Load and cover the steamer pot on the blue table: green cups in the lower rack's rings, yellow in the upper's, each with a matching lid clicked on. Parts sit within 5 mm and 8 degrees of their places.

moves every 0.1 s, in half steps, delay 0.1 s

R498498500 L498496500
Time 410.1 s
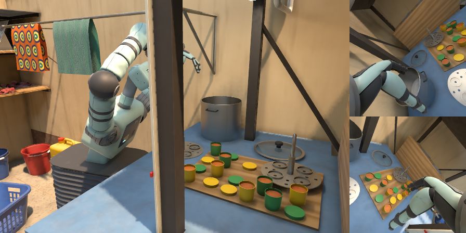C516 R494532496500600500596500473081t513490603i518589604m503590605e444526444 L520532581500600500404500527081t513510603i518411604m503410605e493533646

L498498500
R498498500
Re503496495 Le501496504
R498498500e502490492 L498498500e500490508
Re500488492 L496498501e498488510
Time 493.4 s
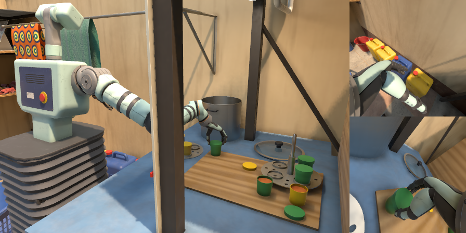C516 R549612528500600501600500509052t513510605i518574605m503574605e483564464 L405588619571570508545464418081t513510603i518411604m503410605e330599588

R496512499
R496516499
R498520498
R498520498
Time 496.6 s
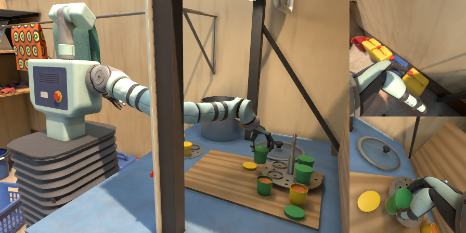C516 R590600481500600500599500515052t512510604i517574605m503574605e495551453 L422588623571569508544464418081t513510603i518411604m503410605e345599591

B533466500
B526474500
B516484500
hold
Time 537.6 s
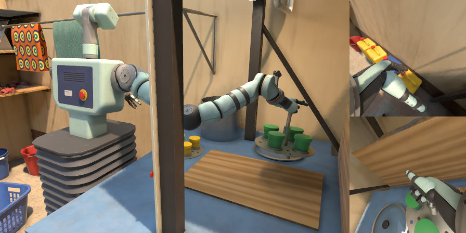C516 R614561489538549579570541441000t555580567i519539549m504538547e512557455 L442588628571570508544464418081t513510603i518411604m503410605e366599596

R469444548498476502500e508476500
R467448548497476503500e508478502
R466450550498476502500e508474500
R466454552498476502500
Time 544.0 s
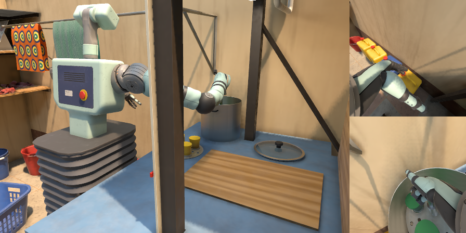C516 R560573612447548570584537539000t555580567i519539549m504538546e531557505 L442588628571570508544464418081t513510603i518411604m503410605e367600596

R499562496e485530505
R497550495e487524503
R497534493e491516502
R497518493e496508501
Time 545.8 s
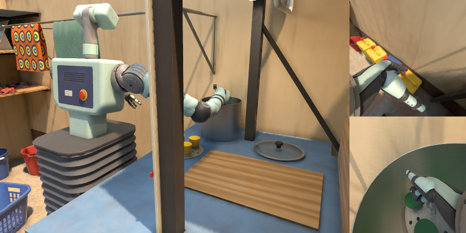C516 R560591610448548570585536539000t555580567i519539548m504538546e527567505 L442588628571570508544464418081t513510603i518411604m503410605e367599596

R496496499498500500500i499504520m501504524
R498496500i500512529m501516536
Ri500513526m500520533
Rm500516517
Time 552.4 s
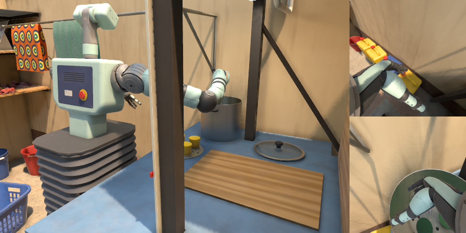C516 R555567605445553565583533544046t513498605i513578605m505537562e532554500 L442588628571570508544464418081t513510603i518411604m503410605e367599596

R441486427489470483500t500508499i500496500
R441488427492468482500t500502500i500495500e492480437
R439490427492468482500t501514499i501484498m500500498e487484440
R439494427492468482500t500501500i500498500m501500500
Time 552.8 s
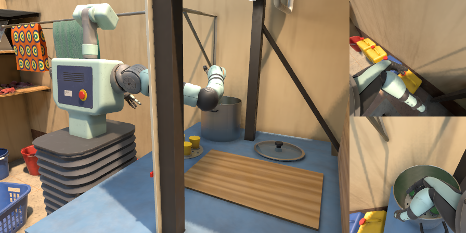C516 R543565589441565548576526559033t513507605i513569605m505537562e531548486 L442588628571570508544464418081t513510603i518411604m503410605e367599596

R439496427494468480500t500501500i500504500
R438502429494468480500m500500501
R438512429494470480500t500498500
R440524431496470481500e465522445
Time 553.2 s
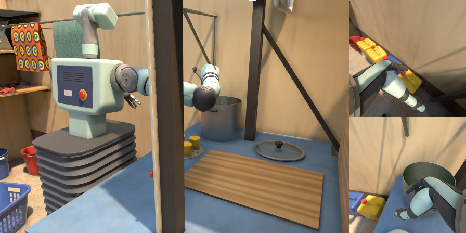C516 R530566573443576532565518574030t513510605i513569605m505536562e527545471 L442588628571569508544464418081t513510603i518411604m503410605e367599596

R443536434498468481500e460542452
R448546439498468481500e457546455
R453556444500470482500e452548460
R456564449500470480500e447552463
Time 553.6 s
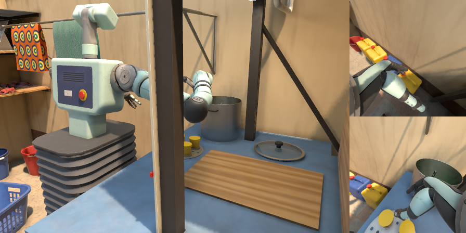C516 R519575559449584520549510586031t513509605i513570605m505537562e518552460 L442588628571570508544464418081t513510603i518411604m503410605e367599596

R461572456502470480500e445554471
R467578466502470480500e445556479
R477582476504470480500e447556490
R483582484504472480500e451554499
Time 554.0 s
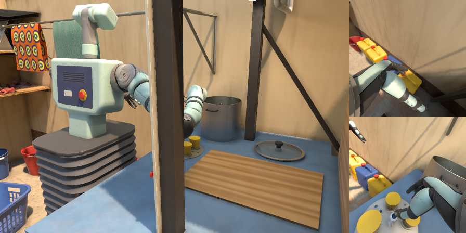C516 R511593550460591512530501596031t513509605i513570605m505537562e505564453 L442588628571570508544464418081t513510603i518411604m503410605e367599596

R488566489504478484500
R493546494502486490500
R495522497
hold
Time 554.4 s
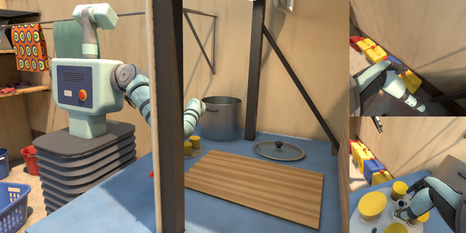C516 R510606548467594509515496599031t513509605i513570605m505537562e496574453 L442588628571570508544464418081t513510603i518411604m503410605e367599596

R498496500500500500500
hold
R498500500
R498512502
R497524503
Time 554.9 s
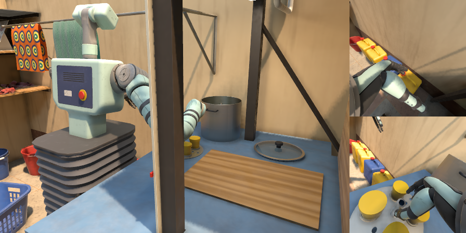C516 R510607548467594509515496599031t513509605i513570605m505537562e496574453 L442588628571570508544464418081t513510603i518411604m503410605e367599596

R498526502
R496522499
R496514499
R498508500
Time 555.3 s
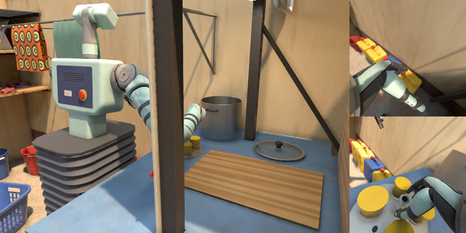C516 R510613548467594509515496599031t513509605i513570605m505537562e494577454 L442588628571570508544464418081t513510603i518411604m503410605e367599596

hold
hold
hold
Rt500506500i500495500
hold
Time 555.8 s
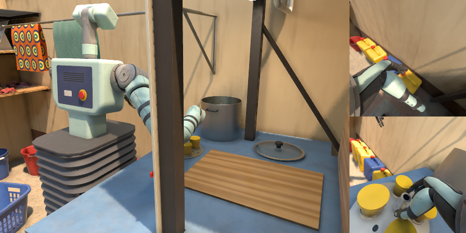C516 R510614548467594509515496599031t513509605i513570605m505537562e493578455 L442588628571570508544464418081t513510603i518411604m503410605e367599596

Ri500495500
Rt500504500i500495500
Rt500504500i500495500
Rt500504500
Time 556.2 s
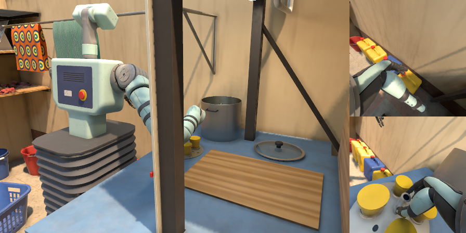C516 R510614548467594509515496599022t513515605i513563605m505537562e493578455 L442588628571570508544464418081t513510603i518411604m503410605e367599596

Rt500504500i500496500
Rt500504500i500496500
Rt500505500i500496500
Rt500505500i500496500
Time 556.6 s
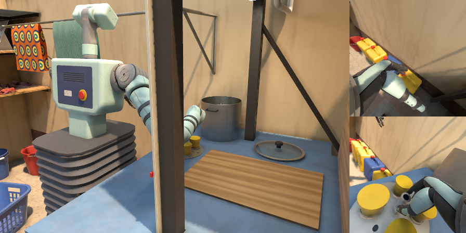C516 R510614548467594509515496599015t513520605i513559605m505537562e493578455 L442588628571570508544464418081t513510603i518411604m503410605e367599596

Rt499505500i499496500
Rt500505500i500496500
Rt499500500i500495500
Rt501512496i502489496m500500499
Rt502524490i504477490m500500497
Rt504534484i506469484
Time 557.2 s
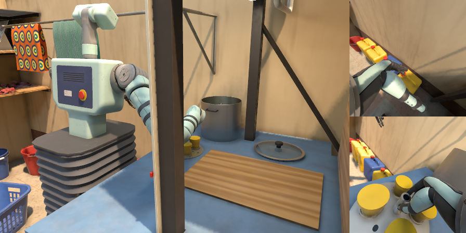C516 R510614548467594509515496599009t513524605i513555606m505537562e493578455 L442588628571570508544464418081t513510603i518411604m503410605e367599596

Ri505470485m500500497
Rm500500497
hold
Rm500500497
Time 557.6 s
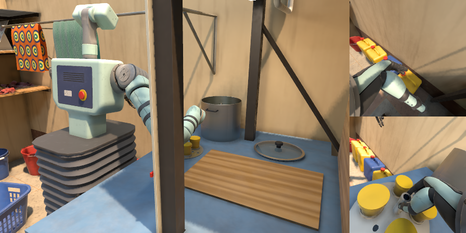C516 R510614548467594509515496599007t513526604i513554605m505537558e493578455 L442588628571570508544464418081t513510603i518411604m503410605e367599596

hold
hold
Rm500500498
hold
hold
Rm500501498
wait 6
R498494500
R498492500
R498488500
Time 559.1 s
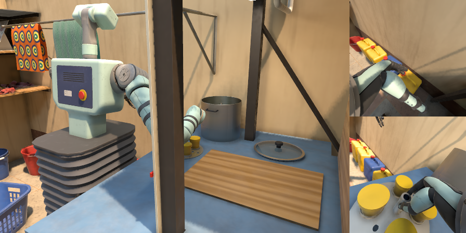C516 R510614548467594509515496599008t513526604i513554605m505538553e493578455 L442588628571570508544464418081t513510603i518411604m503410605e367599596

R498484500e500500500
R498478500
R496472499
R496468499
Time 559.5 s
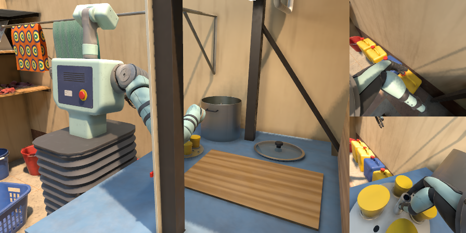C516 R510612548467594509515496599008t512526604i513554605m505538553e493577455 L442588628571570508544464418081t513510603i518411604m503410605e367599596

R498464500
R500466500
R498474500
R496484499
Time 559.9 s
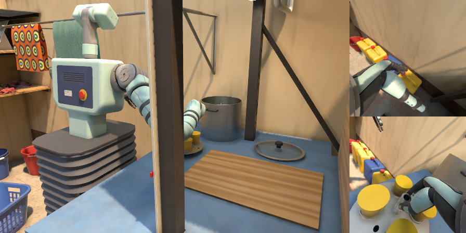C516 R510607548467594509515496599008t512526604i513554605m505538553e496574454 L442588628571570508544464418081t513510603i518411604m503410605e367599596

R498490498
hold
R498492500
R498490500
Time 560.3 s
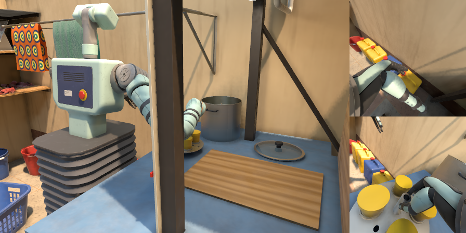C516 R510606548467594509515496599008t512526604i513554605m505538553e497573453 L442588628571570508544464418081t513510603i518411604m503410605e367599596

R498482500
R498472502
R498458502t506531485
R497444503e522480501
